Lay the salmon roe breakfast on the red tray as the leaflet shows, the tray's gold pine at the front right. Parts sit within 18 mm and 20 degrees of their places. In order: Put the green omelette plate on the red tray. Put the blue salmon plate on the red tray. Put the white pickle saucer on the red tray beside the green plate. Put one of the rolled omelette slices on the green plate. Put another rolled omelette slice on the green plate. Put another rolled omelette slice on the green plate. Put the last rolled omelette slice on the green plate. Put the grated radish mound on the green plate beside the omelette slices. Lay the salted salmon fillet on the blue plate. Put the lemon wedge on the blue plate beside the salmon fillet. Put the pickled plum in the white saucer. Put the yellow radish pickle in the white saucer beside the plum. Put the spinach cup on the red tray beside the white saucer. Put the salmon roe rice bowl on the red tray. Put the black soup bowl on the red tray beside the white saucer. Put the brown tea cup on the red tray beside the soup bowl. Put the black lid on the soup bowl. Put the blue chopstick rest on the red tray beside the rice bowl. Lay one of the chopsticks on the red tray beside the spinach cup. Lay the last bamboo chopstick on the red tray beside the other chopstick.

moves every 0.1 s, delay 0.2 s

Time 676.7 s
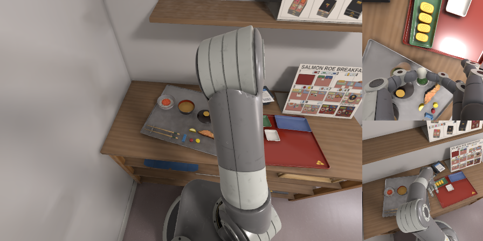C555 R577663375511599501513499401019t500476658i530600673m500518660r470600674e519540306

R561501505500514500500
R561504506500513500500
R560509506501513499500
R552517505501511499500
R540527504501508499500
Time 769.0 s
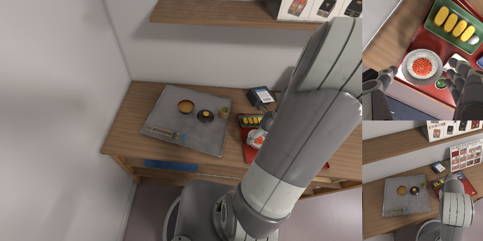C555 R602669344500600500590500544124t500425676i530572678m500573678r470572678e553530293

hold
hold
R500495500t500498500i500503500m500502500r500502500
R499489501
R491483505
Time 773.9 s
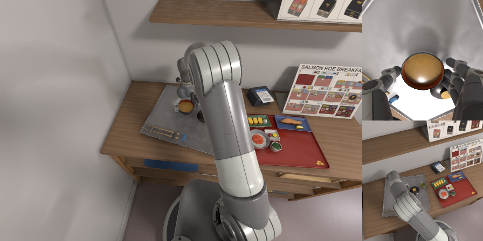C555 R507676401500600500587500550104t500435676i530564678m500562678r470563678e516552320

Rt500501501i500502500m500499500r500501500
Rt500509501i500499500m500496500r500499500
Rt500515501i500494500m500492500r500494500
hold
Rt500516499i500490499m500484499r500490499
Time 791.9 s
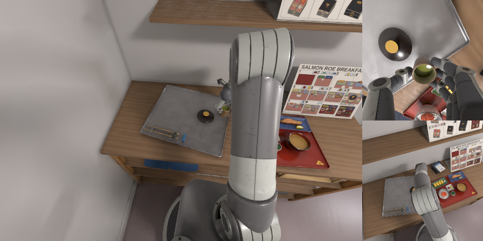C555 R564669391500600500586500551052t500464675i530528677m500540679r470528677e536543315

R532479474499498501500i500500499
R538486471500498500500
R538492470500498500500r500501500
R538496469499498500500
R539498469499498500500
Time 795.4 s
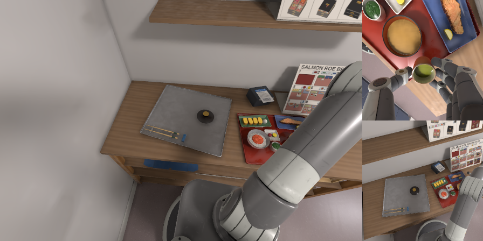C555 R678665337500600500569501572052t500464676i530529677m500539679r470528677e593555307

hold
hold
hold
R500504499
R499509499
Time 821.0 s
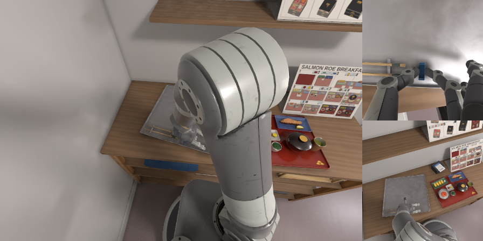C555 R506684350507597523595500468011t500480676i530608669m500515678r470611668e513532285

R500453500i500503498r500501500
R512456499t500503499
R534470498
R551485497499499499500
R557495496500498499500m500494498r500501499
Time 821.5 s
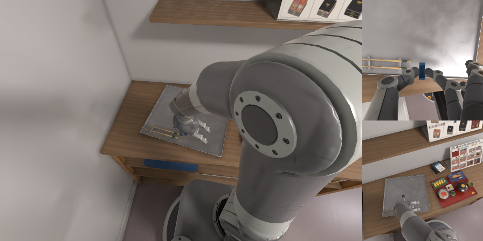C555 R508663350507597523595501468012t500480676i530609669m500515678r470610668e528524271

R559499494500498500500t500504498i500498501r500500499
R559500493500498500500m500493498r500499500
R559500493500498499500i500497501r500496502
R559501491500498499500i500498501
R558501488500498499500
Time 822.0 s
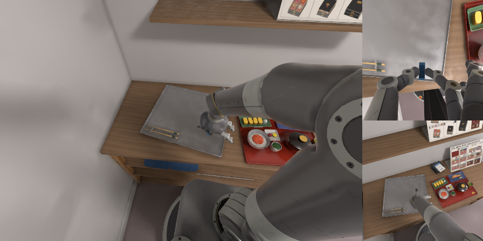C555 R538659347506597523596501472011t500480676i530608670m500515678r470609668e543522262

R559500486500498499500
R558500484500498499500
R556500482499498499500
R556500480499498499500
R556501479500498499500e505500502
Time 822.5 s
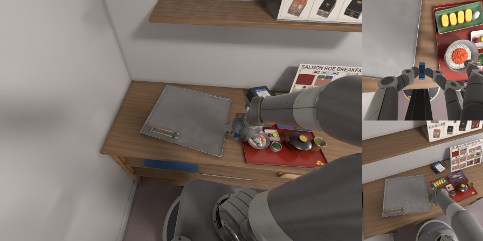C555 R570660340505597524597501477011t500480676i530606671m500515679r470606670e550522256

R550501480
R541500483499499499500
R533500486499499499500
R531501488500499498500t500504499m500495498e482502536
R533504486500499498500m500494498e487505543
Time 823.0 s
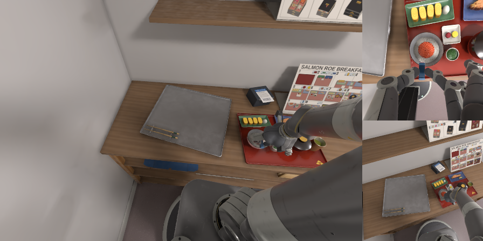C555 R598660329503597524598501480011t500480676i530606671m500515679r470606670e551522259

R534507485m500494497e494509548
R531511487e502513548
R519524492500499499500r500499501e509516547
R506536497e516517542
R500535499e517515531
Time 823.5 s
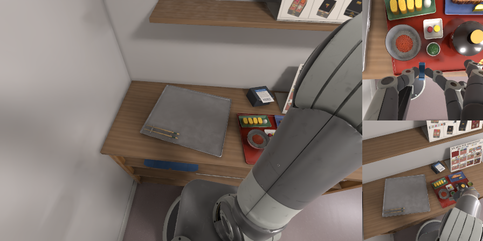C555 R616663321504597524598500481011t500480676i530606671m500514678r470606670e546526282

R499526500e514511520
R499515500e508507510
R499506500
R499501500500500500500m500495499
Ri500502499m500496499r500502499
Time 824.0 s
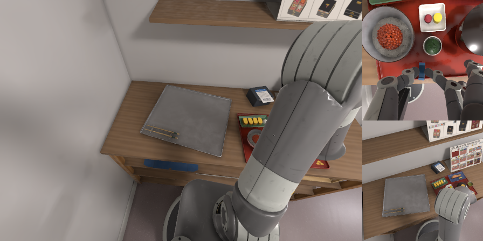C555 R617678320505597524598500482011t500480676i530606671m500514678r470605671e554533299

Ri500503498r500503498
Ri500503498r500503498
Rm500495498r500503498
R500502499500498500500
R499505499500495500500
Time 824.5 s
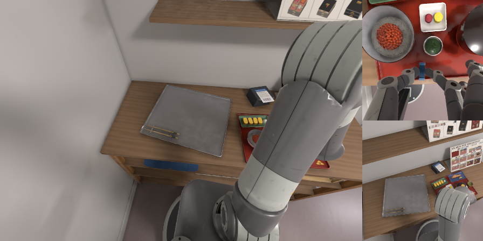C555 R617678320505597524598500482011t500480676i530609669m500515678r470608669e554533299

R499508499500494500500
R500510499500494500500
R500510499
R500508499
R500505500
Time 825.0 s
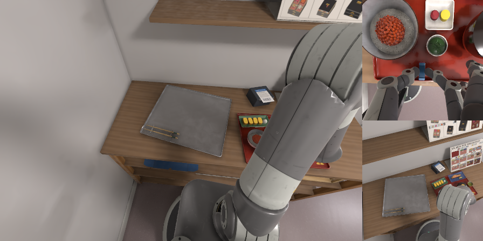C555 R617682320502597524600500491011t500480676i530609668m500515678r470609668e557535301

R500503500
hold
R500502500
hold
Rm500494498
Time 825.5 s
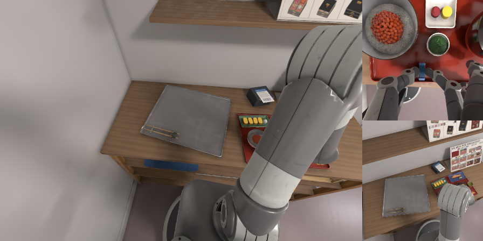C555 R617684320503597524600499491011t500480676i530609668m500515678r470611668e559536303

Rt500503499m500495498r500498501
Rt500501500m500498500r500499500
R500500500t500499500m500501500r500501500
Rt500498500m500502500r500500501
Rt500497500m500503500r500499501
R500500500500499501500t500496500m500504500r500498501
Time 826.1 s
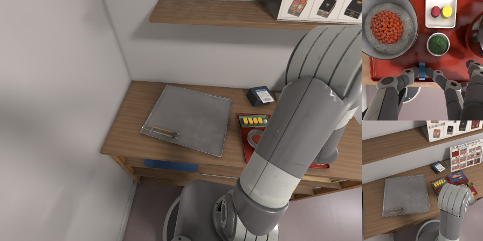C555 R617684320503597524600499491013t500479676i530609668m500516679r470612667e559536303

Rt500498500
Rr500499500
hold
Rr500498501
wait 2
Rr500497502
hold
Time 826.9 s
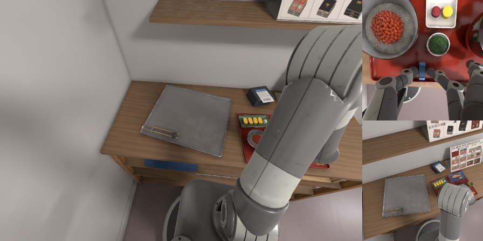C555 R617684320502597524600499492020t500476676i530609668m500520679r470612666e559536303

Rr500497503
R499498501
R499494500r500496503
R500488498r500499501
R500484495i500505497m500502500r500504497
R499488491i500510493r500509493
R499494488i500512491r500508494
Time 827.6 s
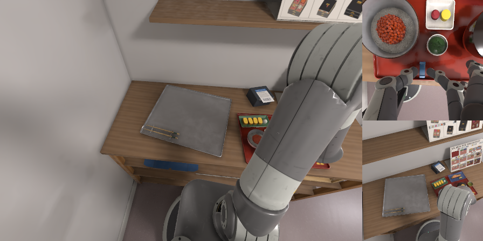C555 R617681319502597524600500492020t500476676i530609668m500520679r470610669e557534300

R500498491i500510492r500510492
R501499496r500507494
R500500499i500504497r500504496
Rr500503497
Rr500505496
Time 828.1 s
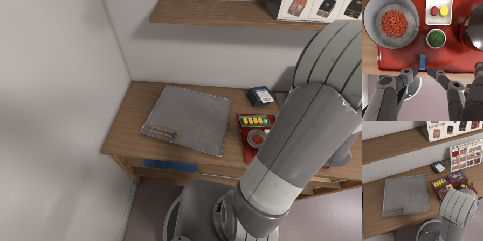C555 R617678315502597524600500492022t500476676i530623658m500522679r470622660e556532295

hold
hold
Rt500492503m500508502
Rt500470507m500529506
Rt500447505m500549504r500499500
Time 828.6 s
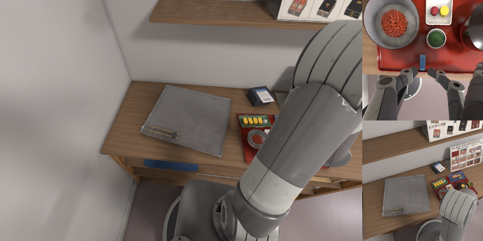C555 R617678315502597524600500492023t500476676i530625657m500522679r470625656e556532295

Rt500441497m500552498r500499501
Rt500458494m500542493
hold
Rt500487496m500512497
Rt500492497
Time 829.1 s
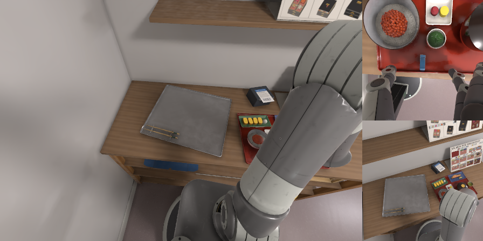C555 R617678315502597524600500492144t500416679i530625657m500583680r470625657e556532295

Rt500499498m500497500
R500496499t500511499m500488500
R499490500
R495480502t500511499m500490499
R491473505500501500500t500508500m500489500
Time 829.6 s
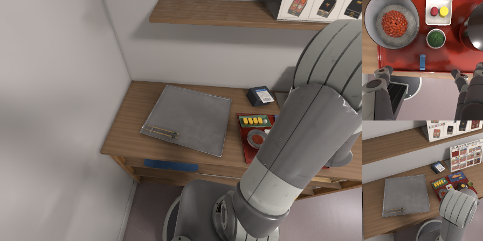C555 R616677315502597524600500492144t500415676i530625657m500582679r470625657e556531294

R487478507500503500500t500508500m500488500
R485489508499504501500t500506500m500488500
R484494508499504501500t500506500m500489500
R484494508499504500500t500507500m500488500
R484493508499504500500t500508500m500488500e495495478
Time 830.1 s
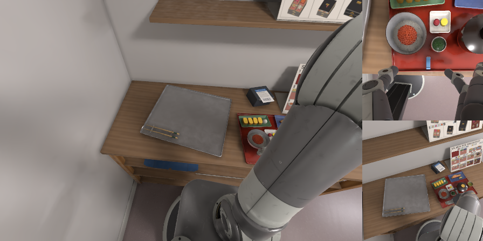C555 R610667318503597523599500487115t500427676i530625657m500565678r470625657e547525281

R484493508499504500500t500509500m500495500e498495478
R485496508500505501500t500509500m500495500e497497484
R484498508500506501500t500509500m500497500
R485499508499506500500t500509500
R485499508499506500500t500500499m500499500
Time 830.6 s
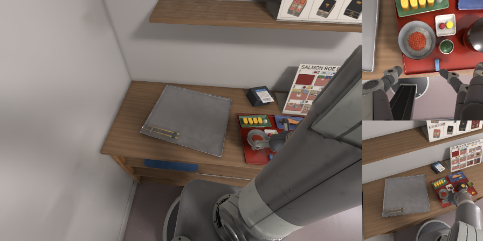C555 R602664323505597522597500478093t500437676i530625657m500553678r470625657e544523271

R485499507499506501500t500500499i500498501m500493500r500498502e479502510
R485499507499506501500t500500499i500500499m500499500r500500499e473504515
R485498508499506500500t500505500i500501499e470505515
R475499513499510500500t500505500r500501499e458509517
R460500520498516501500t500501501m500499500e440517520
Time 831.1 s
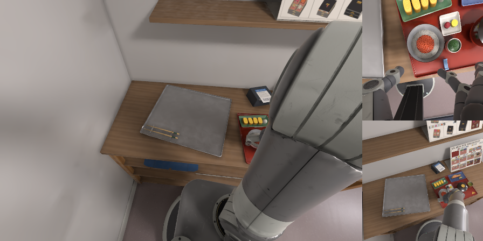C555 R593663327507598519594500466084t500442676i530623658m500549678r470623659e535524273

R450500526498520502500t500503500i500495504m500494499r500501499e430526518
R448500528498522502500i500499500m500501500r500504497e430532513
R448500527498522502500i500501499m500502500e436535507
R447500528498522503500r500503497
R445500529498522504500
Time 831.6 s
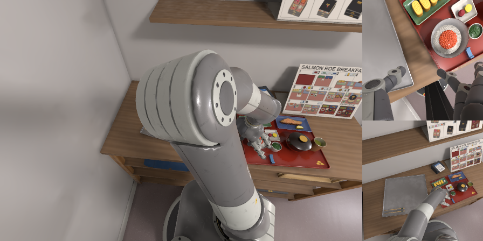C555 R570663339511599512576499435079t500446676i530622659m500548678r470622659e501536282

R445500529498523504500
R445500529498523504500
R446500529499523504500
R445501528499523504500
R445500526499523505500
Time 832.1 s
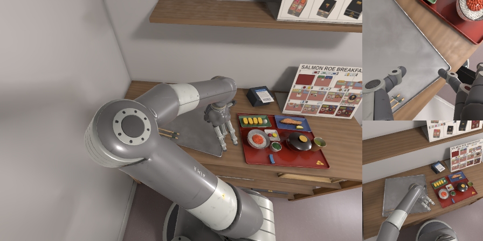C555 R539663355510599504540499409080t500447676i530625656m500550678r470624657e473557283

R444500525500522505500
R444500523500522504500
R442500519500523504500
R441500515501523505500
R445503510501520504500
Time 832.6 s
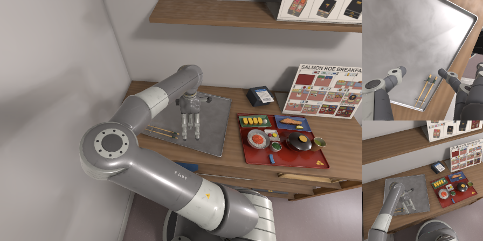C555 R508663368505600500496500400080t500447676i530625656m500550678r470624657e461574282

R452511505500514503500
R464519503500508503500
R481523502501503502500
R495520501
R500512500500500501500
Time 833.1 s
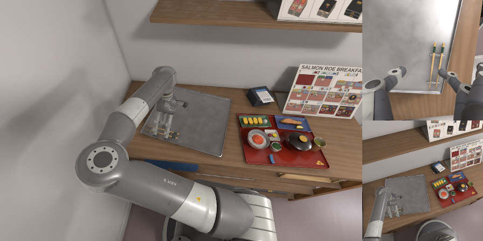C555 R482670372501600500468500405080t500447676i530625656m500550678r470624657e454588278

R501505500
hold
hold
hold
hold
R501504500
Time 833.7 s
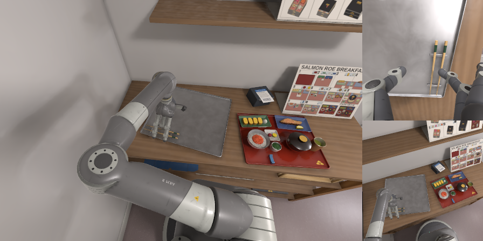C555 R481674372500600500468500405080t500447676i530625656m500550678r470624657e453592279

R501508500
R501513500
R501515500
R501514500
R500510500
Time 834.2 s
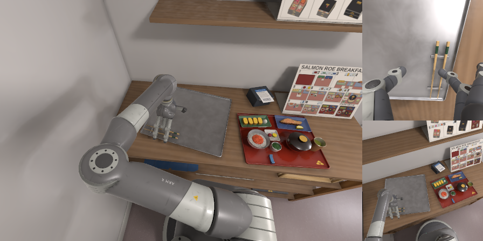C555 R481679372500600500468500405080t500447676i530625656m500550678r470624657e452594279

R500506500
R501504500
R502502503
R502500507
R503500510
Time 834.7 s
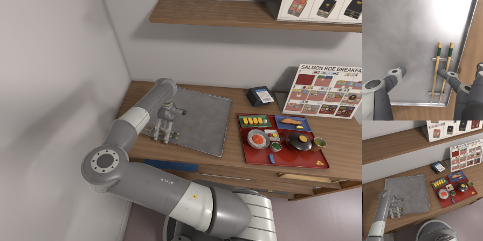C555 R482683373500600500468500405080t500447676i530625656m500550678r470624657e452597280

R504500512
R505500512
R505500511
R503500508
R501500505
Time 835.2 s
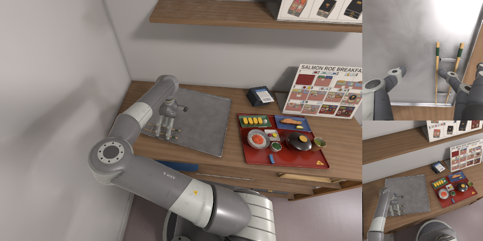C555 R484683378500600499468500405080t500447676i530625656m500550678r470624657e453598286

hold
hold
hold
hold
hold
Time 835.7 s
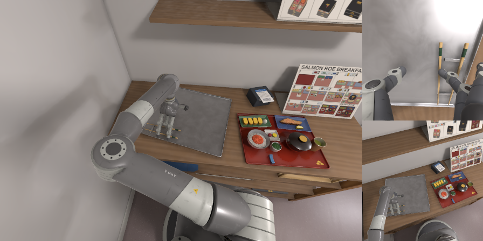C555 R484683380500600500468500405080t500447676i530625656m500550678r470624657e454598288

hold
R500495500
R500490500
R501485500
R500483500
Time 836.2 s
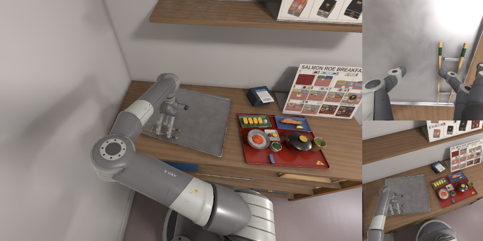C555 R484682380500600500468500405080t500447676i530625656m500550678r470624657e454597288

R500487500
R500494500
R500498500
hold
hold
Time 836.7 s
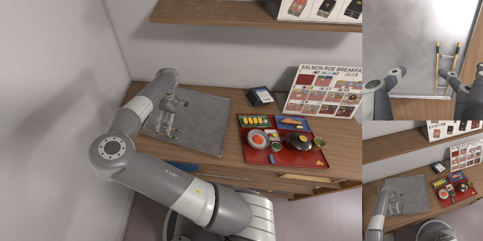C555 R484676380500600500468500405080t500447676i530625656m500550678r470624657e455593287

hold
R498500497
R496501494500499500500
R496501494500495500500
R497501495500491500500
R498500497500493500500
R499500499500497500500
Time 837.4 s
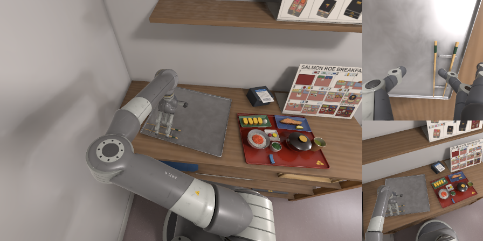C555 R483676378500600500472500404080t500447676i530625656m500550678r470624657e454593285

R500501500500499500500
hold
hold
hold
R497503500
